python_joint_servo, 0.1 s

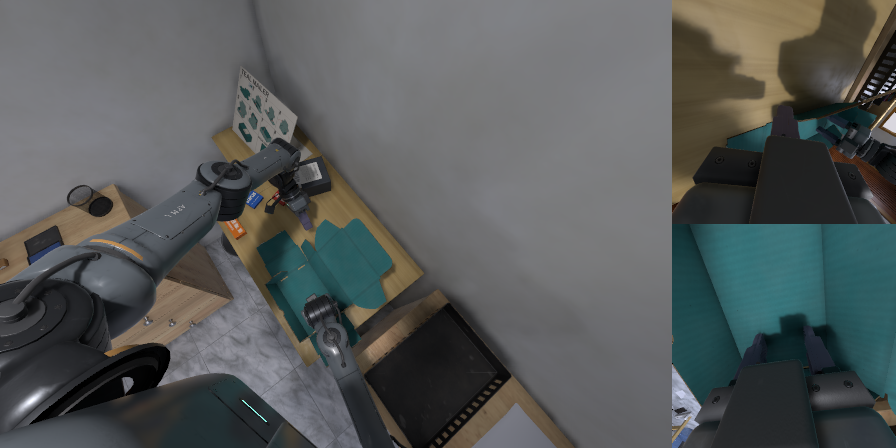R joints 0 -3 -60 74 -1 -67 -9, 239 127 17, 6 16 -99, 94 -34 0, 54. L joints 52 25 -95 19 -69 42 60, 438 313 65, -22 -57 -79, -26 -75 61, 0. Torso joints 633. Base. Head 35 68. Camera 207 32 941, 31 21 -93, 57 -82 0
right.servo_j([0.003, -0.044, -1.042, 1.291, -0.026, -1.164, -0.153])
right.gripper.move(0.054)
left.servo_j([0.913, 0.440, -1.663, 0.331, -1.201, 0.730, 1.055])
left.gripper.move(0.000)
torso.move(0.633)
base.move(0.000, 0.000, 0.000)
head.move(0.608, 1.185)

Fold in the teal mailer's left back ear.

right.servo_j([0.003, -0.045, -1.043, 1.271, -0.026, -1.140, -0.154])
left.servo_j([0.912, 0.384, -1.894, 0.314, -1.003, 0.928, 1.246])
head.move(0.606, 1.185)
